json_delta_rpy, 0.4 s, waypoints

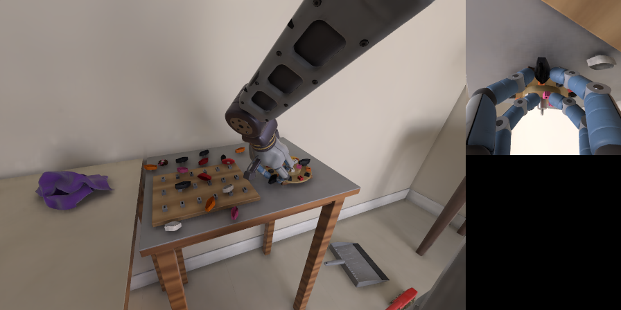R 722 -108 46, 30 -48 -82, 85 52 0, 17, tips 18 -18 147, 18 15 147, -18 14 146, -18 -12 147. Base. Head -19 28. Camera 327 160 344, 83 -29 -47, -33 -94 0

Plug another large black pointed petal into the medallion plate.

{"arm": {"position": {"x": 56.2, "y": -58.5, "z": 57.8}, "rotation": {"roll": 0.1, "pitch": 0.1, "yaw": 15.6}, "grip": 0.00, "thumb": {"thumb_x": 0.0, "thumb_y": 14.0, "thumb_z": -6.0}, "index": {"index_x": 0.0, "index_y": -19.8, "index_z": -9.3}, "middle": {"middle_x": 0.0, "middle_y": -19.2, "middle_z": -8.5}, "ring": {"ring_x": 0.0, "ring_y": 20.2, "ring_z": -9.5}}}
